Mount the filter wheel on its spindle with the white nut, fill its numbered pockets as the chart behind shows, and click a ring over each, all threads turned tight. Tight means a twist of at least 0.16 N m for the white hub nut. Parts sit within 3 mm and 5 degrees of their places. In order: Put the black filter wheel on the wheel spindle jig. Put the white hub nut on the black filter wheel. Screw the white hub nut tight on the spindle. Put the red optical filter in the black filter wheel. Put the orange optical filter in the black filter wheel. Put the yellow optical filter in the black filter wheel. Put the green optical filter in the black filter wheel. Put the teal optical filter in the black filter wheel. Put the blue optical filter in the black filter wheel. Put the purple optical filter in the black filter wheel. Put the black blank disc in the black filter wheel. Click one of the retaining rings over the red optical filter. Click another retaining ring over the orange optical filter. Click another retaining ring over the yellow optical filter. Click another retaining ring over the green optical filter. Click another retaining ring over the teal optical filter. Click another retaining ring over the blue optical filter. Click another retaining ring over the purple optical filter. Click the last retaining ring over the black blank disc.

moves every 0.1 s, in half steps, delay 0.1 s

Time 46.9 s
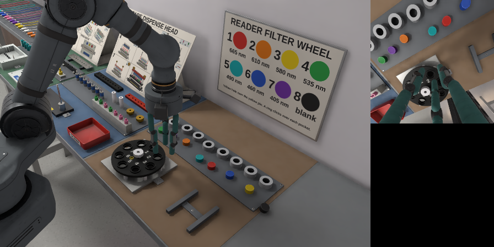C536 R489662431500600500583500445040e443554416

R612522493502486498500
R596524495502488498500
R579526495503488496500
R557524496501488496500
R538520499501490496500
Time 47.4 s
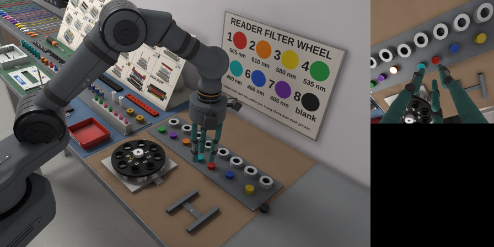C536 R517668429499600500590501455040e467566414

R520512501
hold
R500500500
hold
R500502500
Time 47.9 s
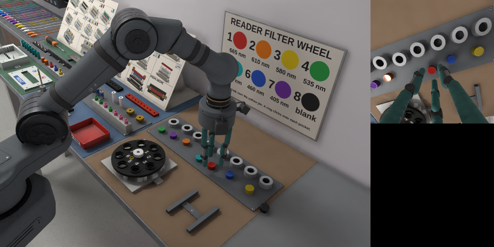C536 R522671429500600500591500459040e471569414

R500512502
R499522504500498500500
R499522504
R502516502500498500476
R500510500
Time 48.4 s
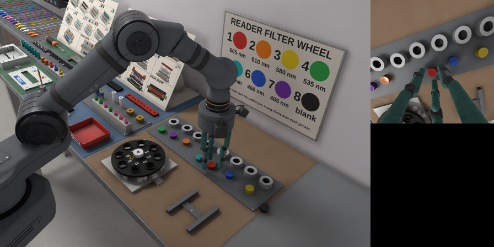C536 R522674429500600500592500460040e472571415

hold
R500502500
hold
hold
R500480500
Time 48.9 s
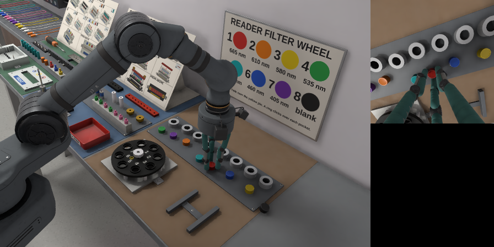C536 R522676429500600500592500461024e472571415

R496460501
R469456508500492500500
R437464518500484502500
R410468526500480502500
R397474531498480502500
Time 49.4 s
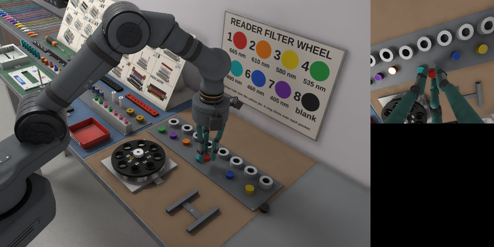C536 R513666432501600501595500468024e461562416

R389482531498480502500
R387488531498480502500
R400494527500480502500
R416500523500480502500
R439508518499484504500
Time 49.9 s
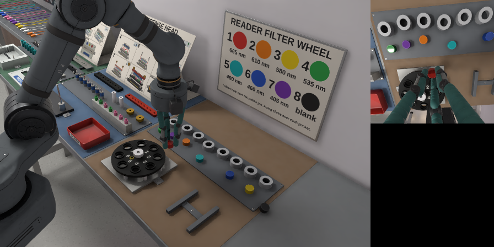C536 R487663439501600501599499485024e442554419

R458512513498488502500
R477508507500492502500
hold
hold
hold
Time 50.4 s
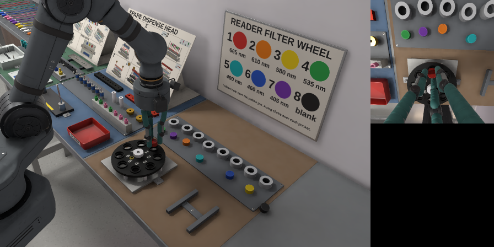C536 R477664442500600500600500495024e437553421

R500506500
R498512498
R498514498
R500512500
R500512500
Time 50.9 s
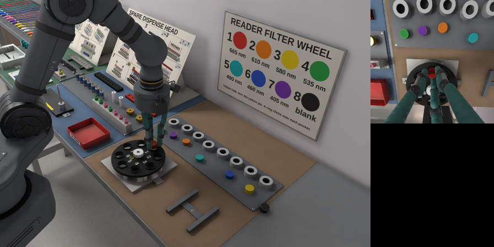C536 R477667442499600500600501494024e438554421

R502510500
R500506500
hold
hold
R500502500500500500510
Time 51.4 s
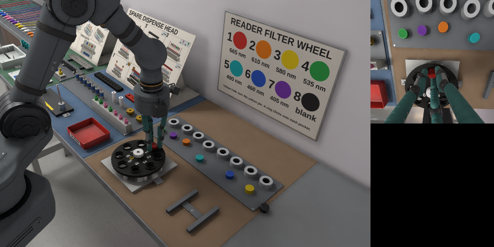C536 R477668442500600500600500494024e438554422

R500500500
hold
R500496500
R500484500
R504472503500500500504
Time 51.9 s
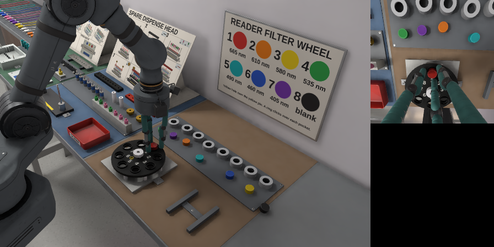C536 R477668442500600500600500494034e438554421

R526474516500502500500
R549484529500504500500
R571504542498504502500
R582518549500506500500
R578528547500506500500
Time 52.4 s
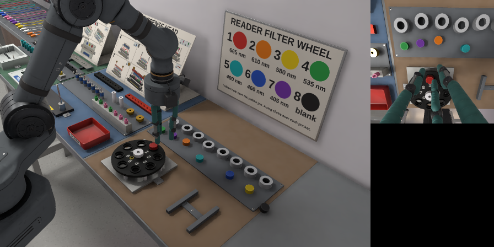C536 R489664449499600499600501492038e448559426

R565530539502506498500
R549530529502504498500
R534526521
R519516511502502498500
hold
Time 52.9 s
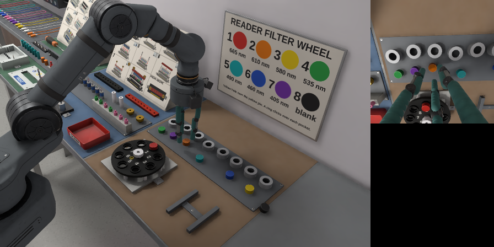C536 R503671457499600499599501488038e459569431

hold
R498498500500500498500
R500500502
hold
R500502500
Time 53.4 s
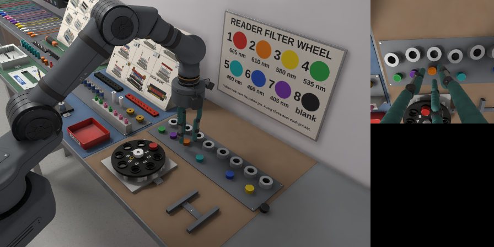C536 R503671457500600500599500487038e458569431

R500510500
R500518500
R502518502
R502514502500500500477
R500508500
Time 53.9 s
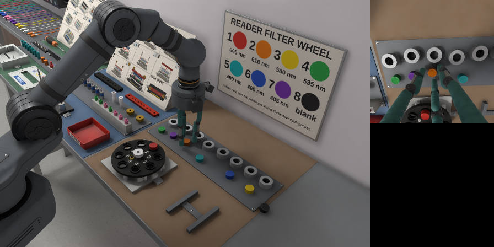C536 R503674457500600500599500487038e459570431

R500506500
hold
hold
hold
hold
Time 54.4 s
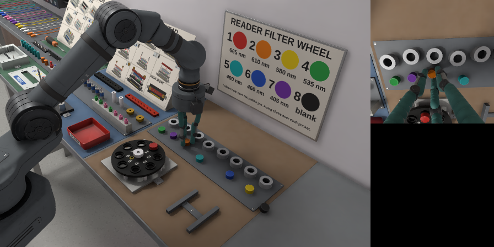C536 R503676458500600500599500487024e460571432

hold
R498478500
R497456496500498500500
R484450482500486500500
R471460464500476500500
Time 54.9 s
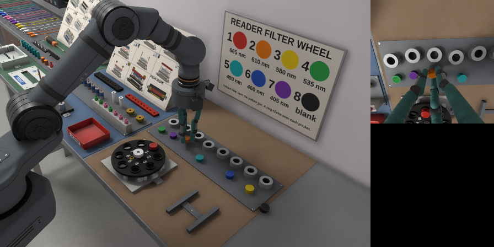C536 R503670457500600500599500489024e456566429

R457464448500470500500
R448468438500468502500
R443474432500466502500
R443482432498466502500
R448492438498468502500
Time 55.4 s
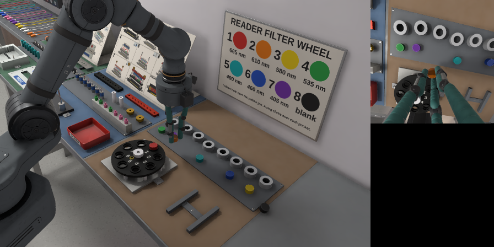C536 R491661444501600501599499515024e446555420

R458502450498468502500
R471512464498472502500
R481516475498478502500
R489512488
R496504497500496500500
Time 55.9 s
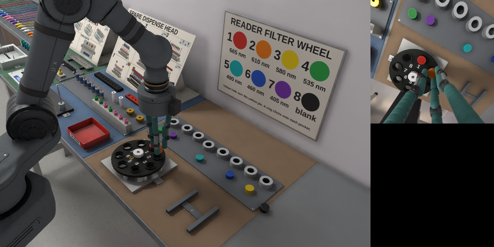C536 R481663431500600501591500542024e438550414

hold
hold
R502510500
R502520500
R502522500
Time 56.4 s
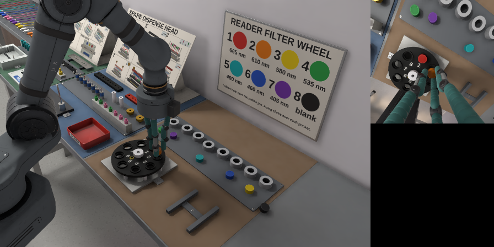C536 R481664431500600501591500542024e439551414

R500516500
R500510500
R500510500
hold
R500506500
